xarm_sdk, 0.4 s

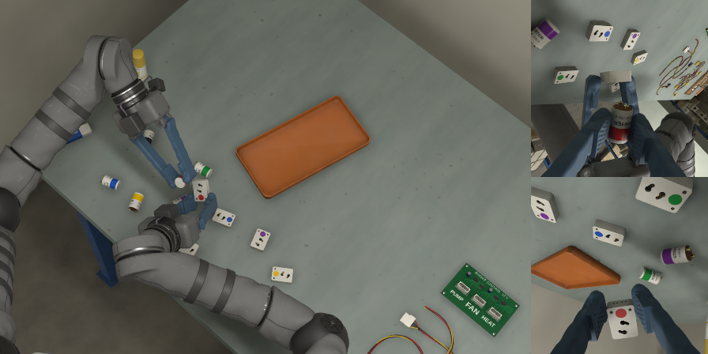R 518 121 920, 76 -8 -64, -22 90 -38, 27. L 530 164 983, -40 -71 -58, 25 -69 68, 19. Camera -64 -191 2473, 40 13 -91, 37 -93 3
right.set_servo_cartesian([518.4, 121.5, 919.5, -149.2, 41.7, -144.3])
right.set_gripper_position(182)
left.set_servo_cartesian([529.9, 163.9, 983.2, 130.7, 26.8, -8.0])
left.set_gripper_position(133)

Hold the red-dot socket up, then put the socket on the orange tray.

right.set_servo_cartesian([518.8, 130.5, 927.7, -150.5, 45.7, -147.8])
right.set_gripper_position(0)
left.set_servo_cartesian([522.5, 150.6, 968.6, 129.5, 37.7, -2.8])
left.set_gripper_position(3)
